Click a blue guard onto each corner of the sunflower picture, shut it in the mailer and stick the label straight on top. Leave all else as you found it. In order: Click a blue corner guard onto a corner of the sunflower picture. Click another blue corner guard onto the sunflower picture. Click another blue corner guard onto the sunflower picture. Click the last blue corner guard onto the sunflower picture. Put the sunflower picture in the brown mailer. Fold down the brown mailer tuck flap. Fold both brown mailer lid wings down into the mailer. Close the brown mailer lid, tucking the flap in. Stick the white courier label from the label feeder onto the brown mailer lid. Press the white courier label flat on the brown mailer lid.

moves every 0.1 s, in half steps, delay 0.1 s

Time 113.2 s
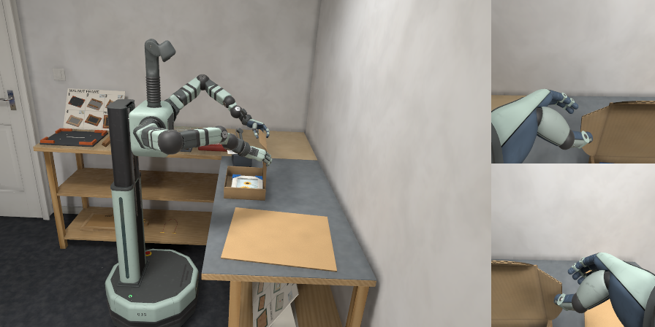C522 R529652627531572562593489465046t513510605i517568606m503569605r489568602e439610560 L532652718528568432406505466049t512491605i520430605m505429605r491466555e442595783

R528506501448468478500m500501500 L528502501555534476500
R528508501449466474500 L533508496560538471500
R526508501449466470500e515508508 L533510494559540462500
R524508503454466467500 L529510495555540458500
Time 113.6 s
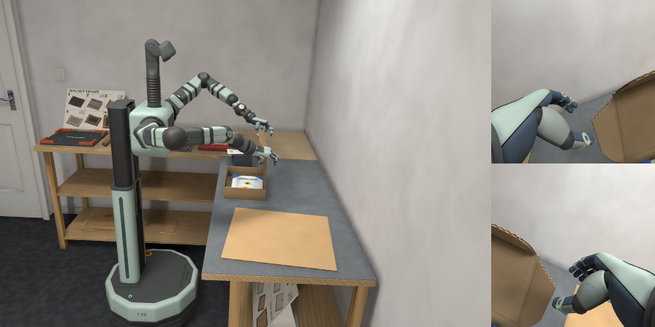C522 R536654626533586540594466497050t512508604i517570606m503571605r489571602e443609563 L538653719528585455405530498050t512492605i520429605m505429605r491466555e447592777

R520508504461472469500 L523510497545534461500
R516508502469476474500 L518508498534526468500
R508504501482486484500 L510504499520516480500
L502500500
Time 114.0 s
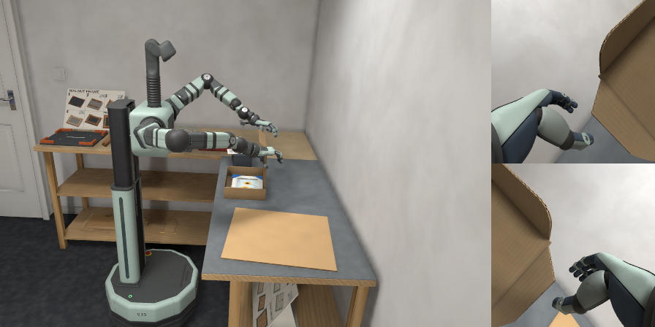C522 R540656626544586524583451525050t512508604i517570606m503571605r489571602e444611563 L544656719542587473418549531050t512492605i520429605m505429605r491466555e450593774

hold
R496498500500500500500
hold
hold
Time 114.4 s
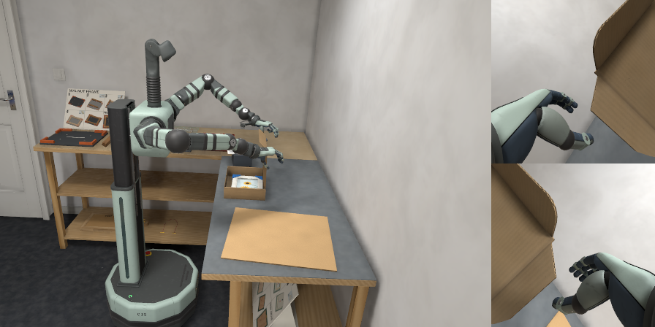C522 R540656626545586524582450526050t512508604i517570606m503571605r489571602e444611563 L544656719543586474420550533050t512492605i520429605m505429605r491466555e450593774

hold
R496496518 L494498485
R492494531498498500500 L488496468498498500500
R486494533 L484494464
R481496526 L481496470
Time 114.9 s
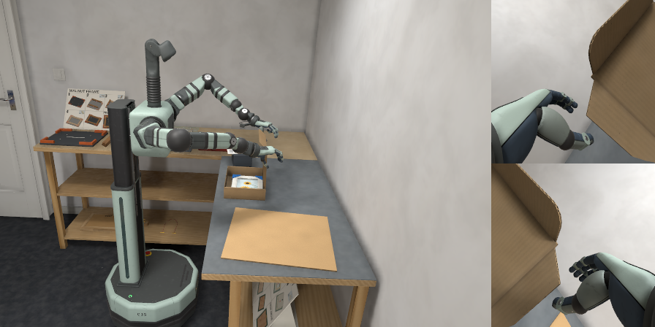C522 R540655630545586523582450528050t512508604i517570606m503571605r489571602e446610565 L543655715543586474419550531050t512492605i520429605m505429605r491466555e451592772

R475498523 L475498475
R471500521 L470498480
R471500523t502501500 L470498480t502500500
R475500525 L472500477t504500500e500500500
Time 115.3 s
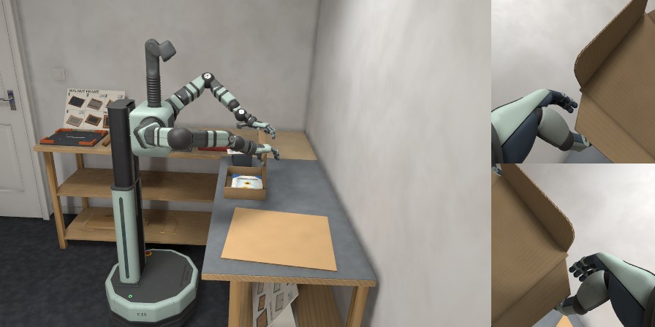C522 R535655634545586523582450528051t509507604i517570606m503571605r489571602e446609565 L538655711543586474419550531051t509493604i520429605m505429605r491466555e450590772

R478500530502496502500t505502500 L475500471498502502500t506499500
R484502530503492506500 L481502470497506506500t508498501
R490504533506482515500t506503501 L488502466495516511500t509497501
R494506532508474521500t506502501 L492504467492524519500t508497501
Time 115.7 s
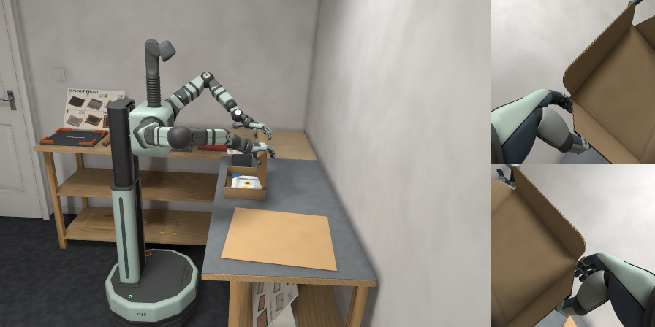C522 R531656640541587526582452531050t510507604i517570606m503571605r489571602e447608566 L534656706540587472419548534053t509494604i520429605m505429605r491466555e451590771

R487510527509470525500t507502501 L487508472491530525500t508496500
R478516520511468529500 L480514480493534529500
R468520512511466531500t507502500 L469518486493536529500t506495500
R463524510509468529500 L463522490493534529500
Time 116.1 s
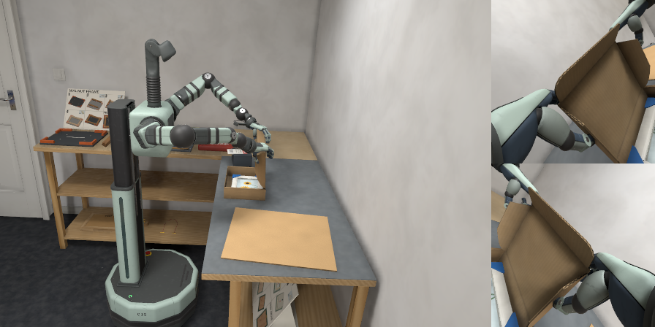C522 R528658645517591538582465546049t512508605i517570606m503571605r489571602e449608568 L530658701516591461420535549052t514493604i520429605m505429605r491466555e453592771

R457528509507472527500 L457526493495530526500
R453530509505476523500t505501500 L452528495496524522500
R449538506503486512500 L450536496496514514500
R445546504502494504500t504501500e488526483 L446546498497506508500t503497500
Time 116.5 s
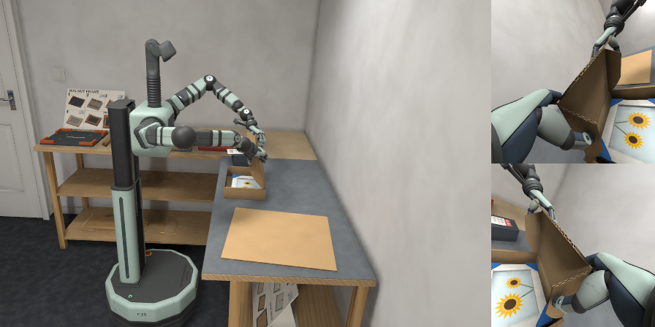C522 R519664646493590543577477560050t514508604i517570606m503571605r489571602e449610567 L521664699492590457426524563050t514492604i520429605m505429605r491466555e454595772

R447552502e488532483 L448552498t502497500
R455556503t502501500e491528487 L454556499
R464560502e497530492 L462558500
R470558501 L470556501500500500500t501498501
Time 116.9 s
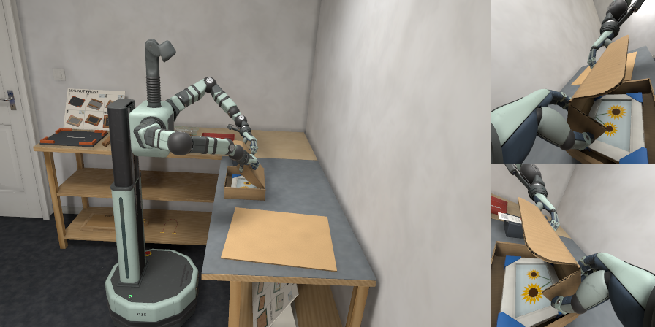C522 R509675647493590544576477561052t514507604i517573605m503571605r489571602e446616563 L511675699490589456427523564051t514492604i520428605m505429605r491466555e453599775

R478548499t500503500i500499500r500499500 L480546500i500502500
R486538500t499509500i500497500m500497500r500495500 L486536498t501496500m500501500
R492522501t500510500m500496500 L492520499t501493500m500503500
Rt500510500i500497500 Lt501490499i500503500m500504499r500500499
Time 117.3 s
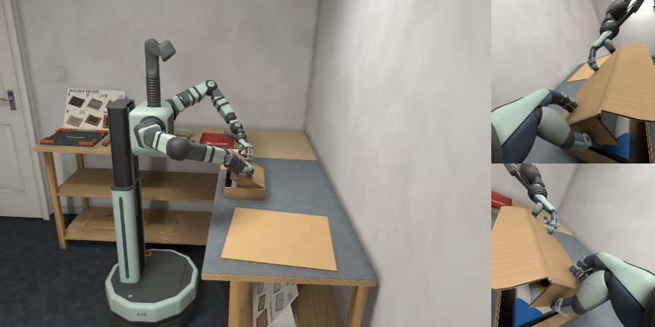C522 R506683647493590544576476561053t512506604i518571605m504572605r489569602e446619563 L508683699490589456427523564053t512494605i520429605m506428605r491466555e455603775

Rr500499500 Lt501491499r500500498
hold
Rt502506500i500499500m500498500 L498500498500502500500r500500498
R499502494t501502500i499500500m500499500 L500502500500508498500m499504500r500499498
R497496488t500499500i500501500m500501500r500501500 L500504502500514496500
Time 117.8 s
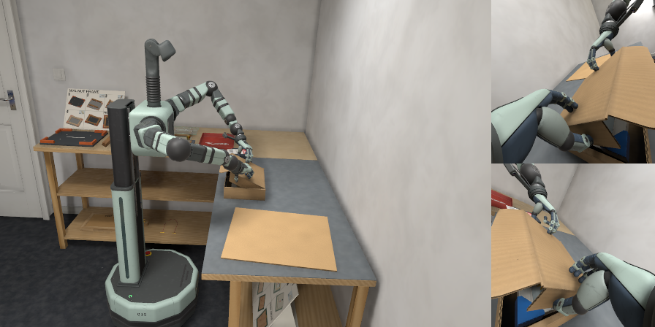C522 R506683647493590544576477561051t511507604i518570605m504572605r489568602e445619563 L508684699490589456428524565050t511492604i520431605m506428605r491466553e455603775

R498474486 L500506504500518496500t502492500i500503500m499505500r500499498
R497448494t500498500i500502500m500502500r500502500 L500508504500520496500t502493500r500500498
R488440513494504497500t501496500i500505500m500504500r500507500 L500508504500520496500t501495500i500501500m500504500r500500498
R478446534489508493500t502497500m500503500r500507500 L499508506500518496500t501498500m500503500
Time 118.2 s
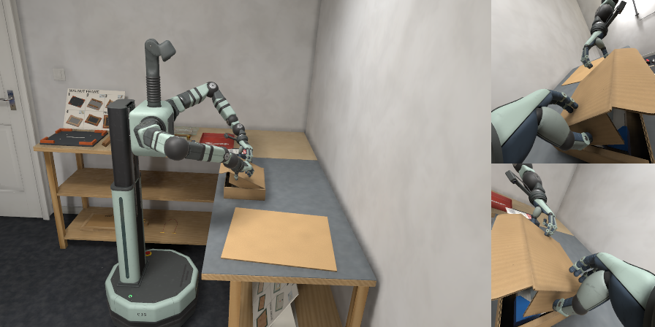C522 R505677645492590543576477560054t510505604i517571605m504573605r489569602e443615561 L508684700488590457438526574046t512489604i520432605m505430605r491465551e457605774

R464462564483514488500 L497506506500512498500t500498500i500501500m500503500r500500501
R454476585480518484500 Lt500499500
R447484597476520481500i500501500 Lt500503500i500499500m500500501r500500502
R447484597476520479500e577424616 Lr500500502
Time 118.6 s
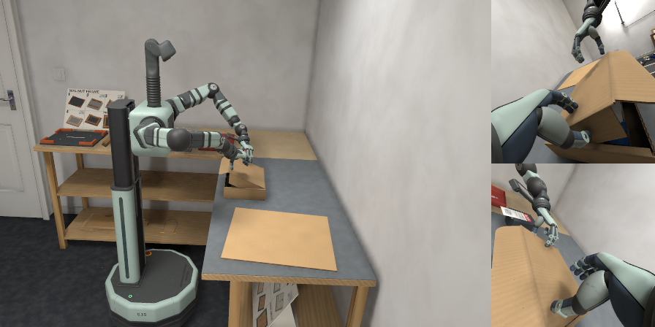C522 R498670658505595532581478555060t512503604i517575605m504575605r489575602e451605571 L508685700486590458444528578044t513487604i520431605m505430605r491465551e457605774

R449486595476520479500e579412658
R454492585480518482500e566422683 Lt500503500i500499500r500501504
R467506559487512486500e539450649
R482520530495508493500
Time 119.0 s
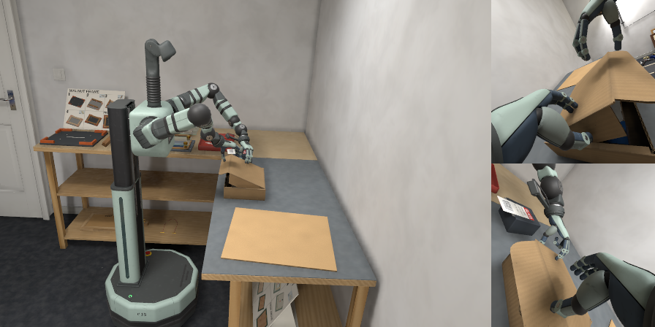C522 R489668676521597514584475548060t512503604i517576606m504576605r489575602e464590603 L508685701486590458444528578049t512491604i520430605m506428606r491466554e457605774

R493518505
Lm499503499
R498500496500500500500
hold
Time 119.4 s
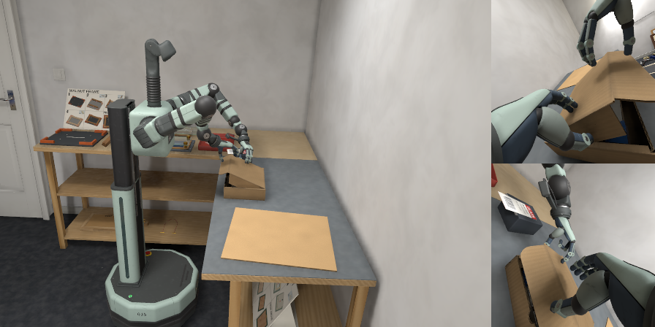C522 R488671678523597512585474546060t512503604i517576606m504576605r489575602e465590608 L508685701486590458444528578050t512492604i520429605m505429605r491466556e457606774

hold
hold
hold
Lm500503500
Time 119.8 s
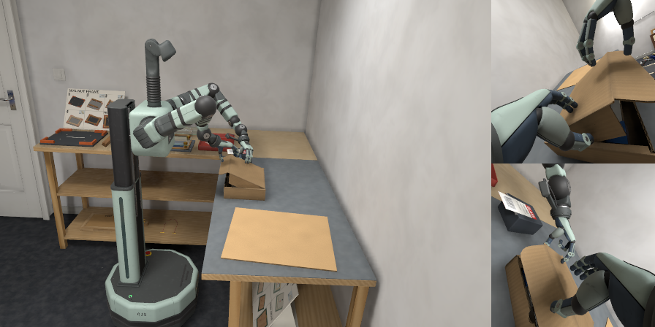C522 R488671678523597512585474547060t512503604i517576606m504576605r489575602e465589608 L508685701486590458444528578050t512492604i520429605m505428605r491466556e457606774

Lm500503501
R496500500
hold
hold
Lm499503500
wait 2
R498500498
Lm500503500
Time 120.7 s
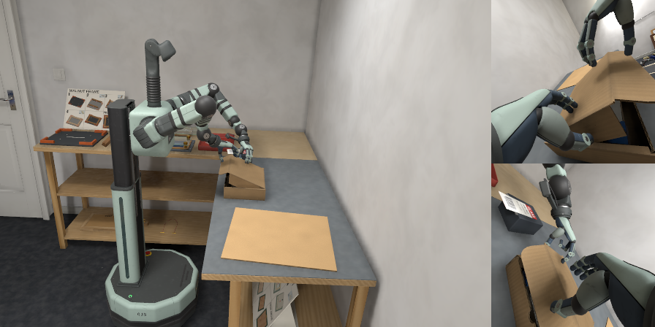C522 R488672678523597512585474547060t512503604i517576606m504576605r489575602e465590608 L508685701486590458444528578050t512492604i520429605m505429605r491466556e457606774

hold
R498498498 Lm500504500
hold
R498504498
R496512498
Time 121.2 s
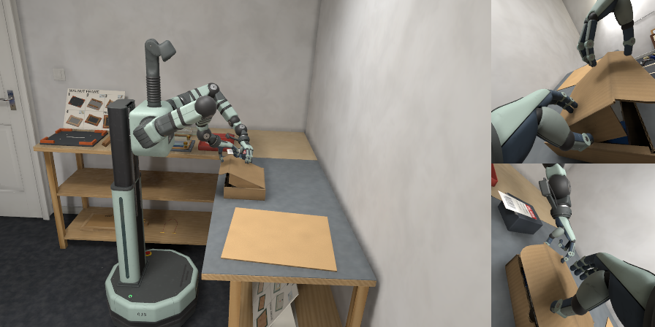C522 R488672677523597512585474547060t512503604i517576606m504576605r489575602e465590608 L508685701486590458444528578050t512492604i520429605m505429605r491466556e457606774

R496518496 L506496501
R499520494 L524480499
R499516494 L543472491502504496500m500501499
L553474476505512489500m500498500
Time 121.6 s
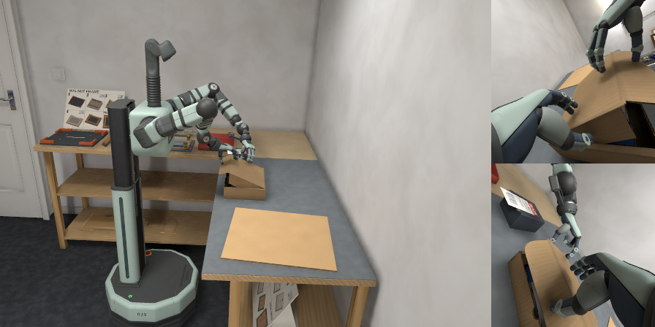C522 R488676677523597512585474547060t513503604i517576606m504576605r489575602e467593608 L513682700486590459445528579048t512492604i520429605m505433605r491466556e459605771

R496502498 L557490460510520479500m500497500
L558504446513528471500
L557512438514532467500
L556514436514532467500
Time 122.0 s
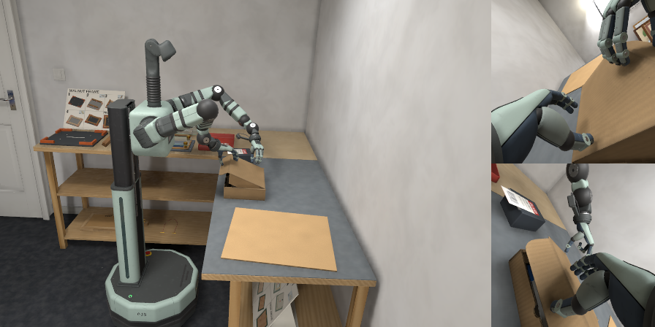C522 R488676677523597512585474547060t513503604i517576606m504576605r489575602e467593608 L526682690496595468466529589050t512492604i520429605m505430605r491466556e468607757

L556516436514532467500
L555516438514534467500
L553518442512532467500
L546522447511528471500
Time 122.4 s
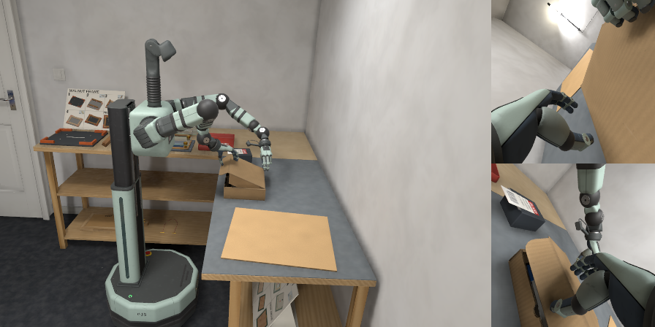C522 R488676676523597512585474547060t513503604i517576606m504576605r489575602e467593608 L539686678512596476495525597050t512492604i520429605m505430605r491466556e475617740

L533536461508520479500
L514552481503510488500
L498554498
L486542502
